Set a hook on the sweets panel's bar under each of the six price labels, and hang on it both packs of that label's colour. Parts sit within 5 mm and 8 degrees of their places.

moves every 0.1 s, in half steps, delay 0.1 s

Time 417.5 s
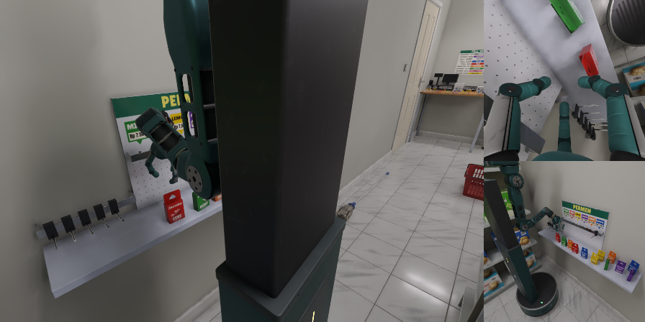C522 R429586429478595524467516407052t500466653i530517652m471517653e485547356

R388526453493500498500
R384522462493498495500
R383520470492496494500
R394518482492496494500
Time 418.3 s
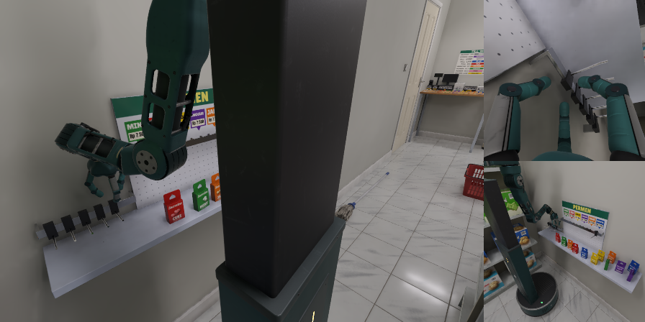C522 R389595419486598516471511405052t500466653i530517652m471517653e454543370

hold
hold
hold
hold
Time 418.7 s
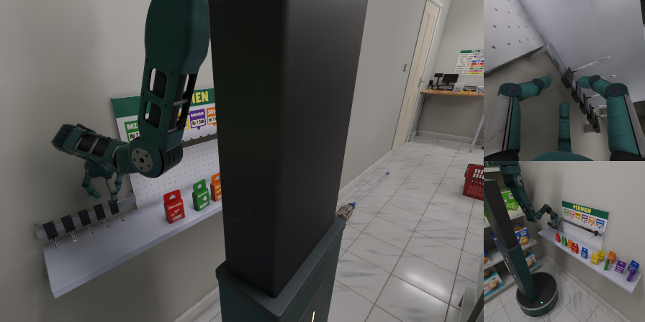C522 R389595418486598516471511405052t500466653i530517652m471517653e453542370

R498500501
hold
R501500502
hold
hold
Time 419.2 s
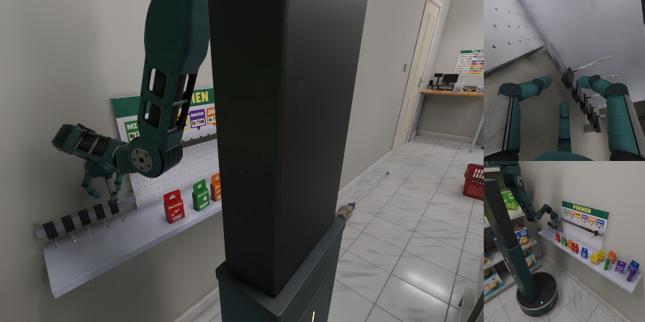C522 R389595419486598516471511405052t500466653i530517652m471517653e453542370

hold
R497516503t500506500i496497500m505497500
R494530505498498501500
R492536506t500506500m505497500
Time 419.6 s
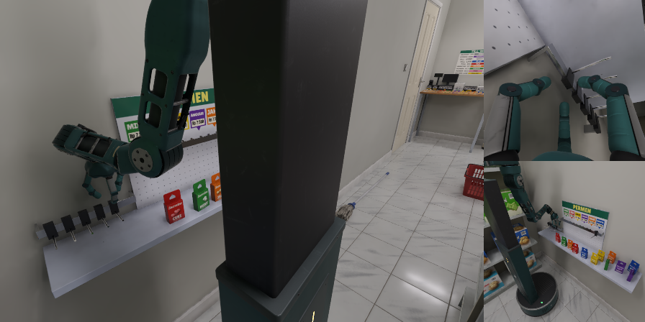C522 R388597419486598515471511405047t500469653i528516653m472516653e453542370

R494536505t500506500i496497500m505497500
R495526504t500506500i496497500m505497500
R497516503t500506500i496497500m505497500
Rt500506500i496497500m505497500
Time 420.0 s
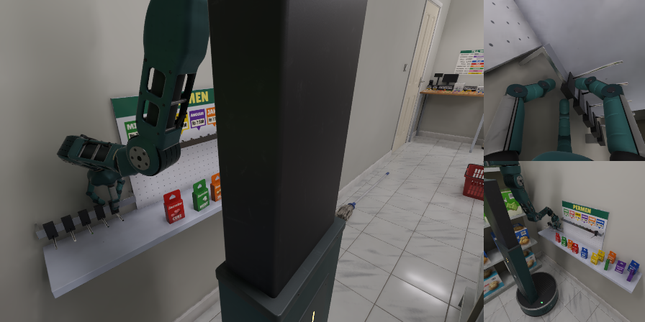C522 R387604420485598515472510405034t500476653i523513653m478513653e452541371

Rt500506500i496497500m505497500
Rt500506500i496497500m505497500
Rt500506500i499500500m505497500
Rt500506500m505497500
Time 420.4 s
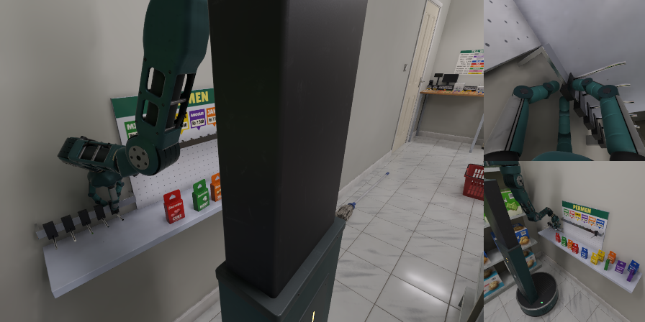C522 R387604420485598515472510405022t500483653i520511653m484509653e452541371

R498500501t500506500m505497500
Rt500506499m505497499
Rt500506499m505497499
Rt500506500m505497500
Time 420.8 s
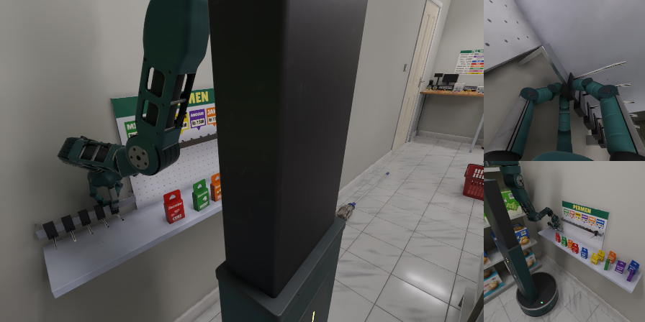C522 R387604420485598515472510405013t500491652i521512653m490506652e451541371

hold
Rm505497500
Rt500504498i495497498m504497497
Rt500508495i489494495m510494493
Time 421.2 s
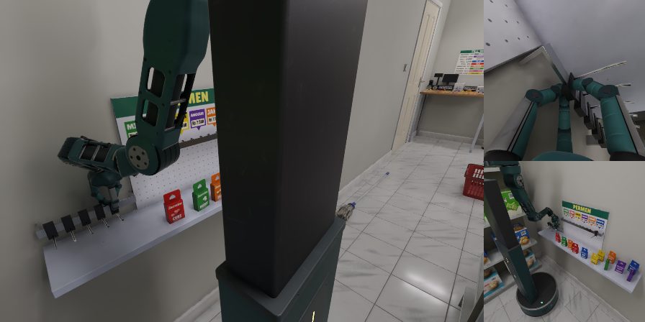C522 R387604420485598515472510405010t500493654i521512653m492504654e451541371

Rt500512492i484491492m515492489
Rt500513492i484491492m515491489
Ri484491492
hold
